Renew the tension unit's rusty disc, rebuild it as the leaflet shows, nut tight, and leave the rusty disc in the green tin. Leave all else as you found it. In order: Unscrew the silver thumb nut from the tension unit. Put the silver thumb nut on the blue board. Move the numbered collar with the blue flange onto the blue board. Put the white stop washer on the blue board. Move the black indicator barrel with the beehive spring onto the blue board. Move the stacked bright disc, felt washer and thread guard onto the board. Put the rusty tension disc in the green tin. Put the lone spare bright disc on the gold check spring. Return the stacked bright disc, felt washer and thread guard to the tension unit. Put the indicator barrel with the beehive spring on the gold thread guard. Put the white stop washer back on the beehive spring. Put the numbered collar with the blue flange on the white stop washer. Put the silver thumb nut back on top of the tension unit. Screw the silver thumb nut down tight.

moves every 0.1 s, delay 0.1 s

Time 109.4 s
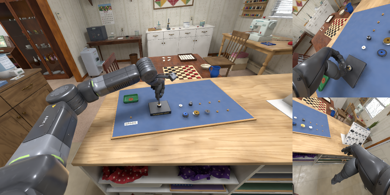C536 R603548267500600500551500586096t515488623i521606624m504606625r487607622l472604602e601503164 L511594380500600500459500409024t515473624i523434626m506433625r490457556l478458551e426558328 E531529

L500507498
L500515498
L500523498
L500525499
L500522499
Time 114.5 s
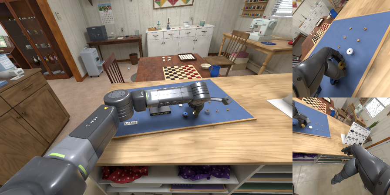C536 R603548267500600500551500586096t515488623i521606624m504606625r487607622l472604602e601503164 L559616364500600500460500409027t515475625i524434626m506432626r490459566l479461560e470567329 E531529

Lt501489497i499505498m500504498r500500497l501500497
hold
Lm500505499r500500497l501499497
L500493498t500491498r500500497
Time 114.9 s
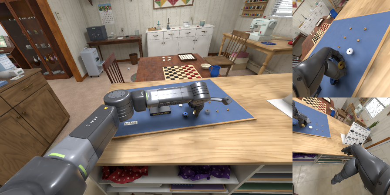C536 R603548267500600500551500586096t515488623i521606624m504606625r487607622l472604602e601503164 L559616364500600500460500409024t515473624i524434625m506432625r490459563l479461557e470567329 E531529

L499484499i499505499r500500497l500500498
L493477500t500490498r500500497l500500498
L485477502m500506498l500500498e490488503
L479479505r500499497l500499498e483488504
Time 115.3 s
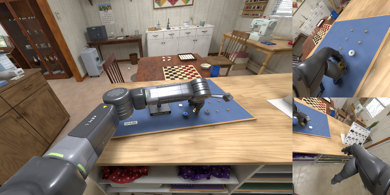C536 R603548267500600500551500586096t515488623i521606624m504606625r487607622l472604602e601503164 L558610365500600500460500409024t515473624i523434625m506433625r490459560l479460554e467564330 E531529

L475480506
L473482507
L473481507i500505499m500505498r499499498l500499499
L473482507
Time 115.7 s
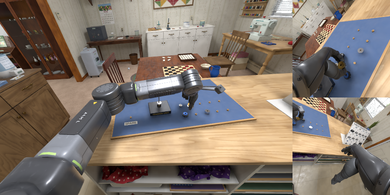C536 R603548267500600500551500586096t515488623i521606624m504606625r487607622l472604602e601503164 L548602368500600500460500409024t515473624i523434625m506433625r490459557l479459552e458560331 E531529

L473482506
L472482507
L473482507
L473482507e480492499
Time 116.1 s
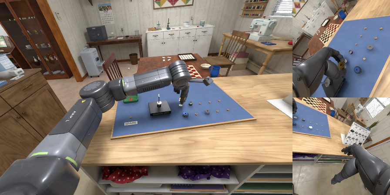C536 R603548267500600500551500586096t515488623i521606624m504606625r487607622l472604602e601503164 L538595371500600500460500409024t515473624i524435625m506433625r490458556l478459551e448557331 E531529

L473482506e481491499
L472484506
L471486507
L470488508
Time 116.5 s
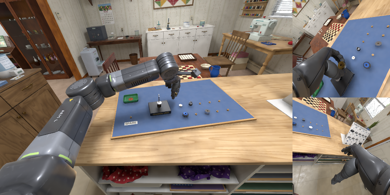C536 R603548267500600500551500586096t515488623i521606624m504606625r487607622l472604602e601503164 L527588374500600500459500409024t515473624i524435625m506433625r490458556l478459551e439554331 E531529

L469492508
L468496508
L470500508
L478506505
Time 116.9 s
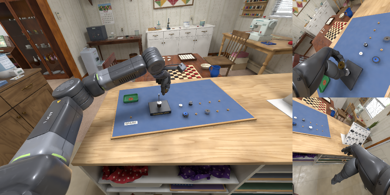C536 R603548267500600500551500586096t515488623i521606624m504606625r487607622l472604602e601503164 L515585378500600500460500409024t515473624i524435625m506433625r490458556l478459551e429555329 E531529

L489511501
L497510499
hold
hold
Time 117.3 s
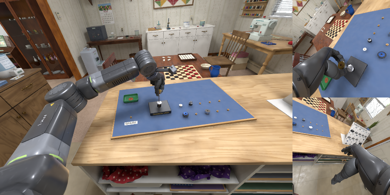C536 R603548267500600500551500586096t515488623i521606624m504606625r487607622l472604602e601503164 L510588379500600500459500409024t515473624i524435625m506433625r490458556l478459551e427556328 E531529

hold
L501501498
L502502498
L502503498
L501504498
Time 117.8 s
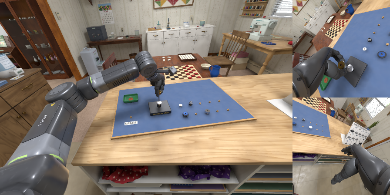C536 R603548267500600500551500586096t515488623i521606624m504606625r487607622l472604602e601503164 L511589379500600500460500409024t515473624i524435625m506433625r490458556l478459551e427556328 E531529

L501504498
L501504498
hold
L500501498
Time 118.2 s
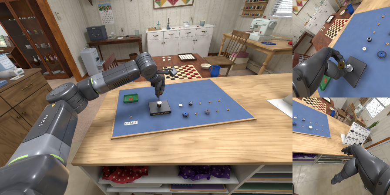C536 R603548267500600500551500586096t515488623i521606624m504606625r487607622l472604602e601503164 L511591379500600500460500409024t515473624i524435625m506433625r490458556l478459551e427557328 E531529

hold
hold
L500503498
L500506498e504500501
L500508498
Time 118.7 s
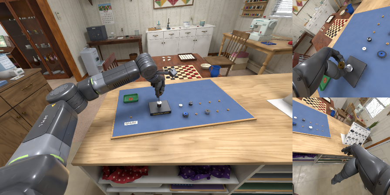C536 R603548267500600500551500586096t515488623i521606624m504606625r487607622l472604602e601503164 L511592379500600500459500409024t515473624i524435625m506433625r490458556l478459551e427557328 E531529

L500506498
L500505498
L500504498
L500503498
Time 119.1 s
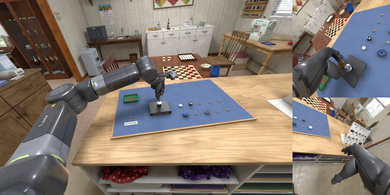C536 R603548267500600500551500586096t515488623i521606624m504606625r487607622l472604602e601503164 L511594379500600500460500409024t515473624i524435625m506433625r490458556l478459551e426558328 E531529

hold
hold
hold
L500507498
L500514498
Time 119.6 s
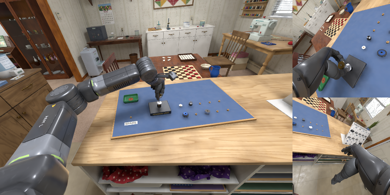C536 R603548267500600500551500586096t515488623i521606624m504606625r487607622l472604602e601503164 L511595379500600500460500409024t515473624i524435625m506433625r490458556l478459551e426558328 E531529

L500521498
L500522498
L500520498
L500514498
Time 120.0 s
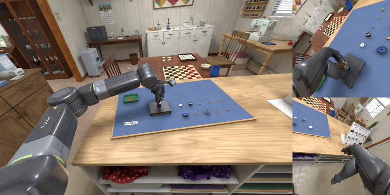C536 R603548267500600500551500586096t515488623i521606624m504606625r487607622l472604602e601503164 L511603379500600500459500409024t515473624i524435625m506433625r490458556l478459551e426561328 E531529

L501507498
L501503498t502489497r500499499l500500499
hold
hold
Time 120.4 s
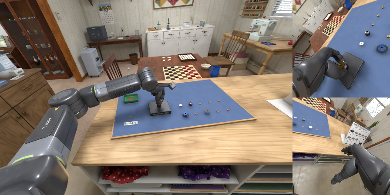C536 R603548267500600500551500586096t515488623i521606624m504606625r487607622l472604602e601503164 L511605379500600500460500409024t516473624i524435625m506433625r490457556l478458551e426562328 E531529

hold
Lt500495499i499502499m500503499
L500500498500499500500t499500500i500501500m500501500
Lt500501500i500499500m500499500
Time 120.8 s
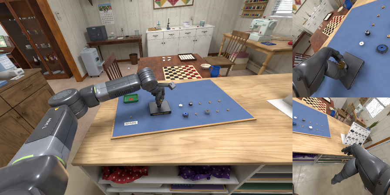C536 R603548267500600500551500586096t515488623i521606624m504606625r487607622l472604602e601503164 L511605379500600500460500408025t516474624i524434625m506433625r490457555l478459551e426562328 E531529

Lt500501500i500498500m500498500
Lt500502500i500498500m500497500
Lt500502500i500497500m500497500
Lt500505500i500494500m500495500r500502504l501502502
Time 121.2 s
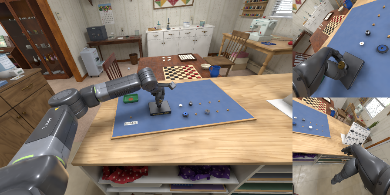C536 R603548267500600500551500586096t515488623i521606624m504606625r487607622l472604602e601503164 L511605379500600500460500408030t515476624i524432625m506429625r490457555l478459551e426562328 E531529

Lr500501503l501502505
Li500496500r500502507l500501504
Lt500502500r500500504l500501506
L500495499r500500503
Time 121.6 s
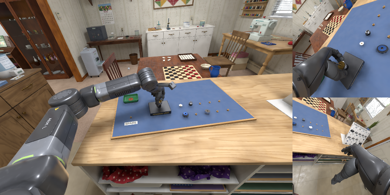C536 R603548267500600500551500586096t515488623i521606624m504606625r487607622l472604602e601503164 L511605379500600500460500408039t515480624i524426625m506426625r490459562l478461556e426562328 E531529

L500486498r500500502
L500473498r500500502l501500502
L501462498r500500502e508484503
L506457499m500501500r500500502e514481504
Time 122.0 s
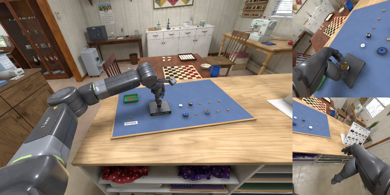C536 R603548267500600500551500586096t515488623i521606624m504606625r487607622l472604602e601503164 L511596379500600500460500408040t515481624i524426625m506426625r490459564l479461560e426559328 E531529

L515460500
L529473501t500498500i500501500r500501501
L543491502t500493499i499503499m500502499r500500499l500499499
L551509503t500499500i499500500m501500500r500500501l500499500
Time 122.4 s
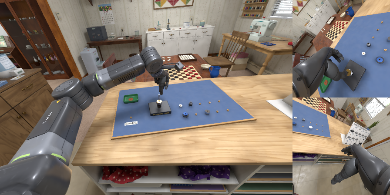C536 R603548267500600500551500586096t515488623i521606624m504606625r487607622l472604602e601503164 L521585381500600499460500408036t515478624i524427625m506427625r490460566l479461560e437554330 E531529

L551522503t500496500i500502500m500502500r500500499l500500499
L549529503t500500501i500500501r500500501l501500500
L547532503501501500500t500499500m500501500e550511499
L546534503t500495499i500503500m500503500r500500499l500500499
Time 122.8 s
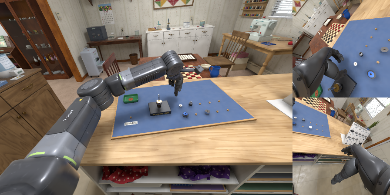C536 R603548267500600500551500586096t515488623i521606624m504606625r487607622l472604602e601503164 L540594382500600499460499408033t515476624i523428626m506429625r490459566l479461559e456557331 E531529

L545534503t500499500i500501500m500499500r500501500l500500501
L540530502t500496499i500503499m500502499r500500499l500500499
L531524500t500501501i500502500m500502501r500500501l500500501
L518514500t500498500i500502500m500502500
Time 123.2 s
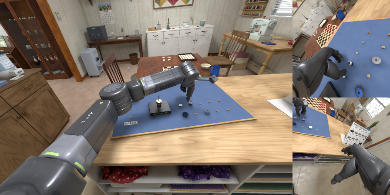C536 R603548267500600500551500586096t515488623i521606624m504606625r487607622l472604602e601503164 L555605384499600499459499409027t515473624i523431625m506430625r490460565l479461559e472561328 E531529

L508507498501500499500t500495499i500503500m500503500r500500499l500500499
Lt500501500i500501500m500501500r500500501l501500500
Lr500500501
Li500499500r500500501l500500501
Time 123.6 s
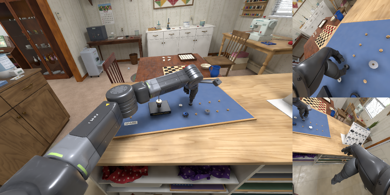C536 R603548267500600500551500586096t515488623i521606624m504606625r487607622l472604602e601503164 L558607384500600500459500409025t515473624i523433625m506432625r490460566l479461559e474562328 E531529

L499501498
L499507498
L499514498
L499519498
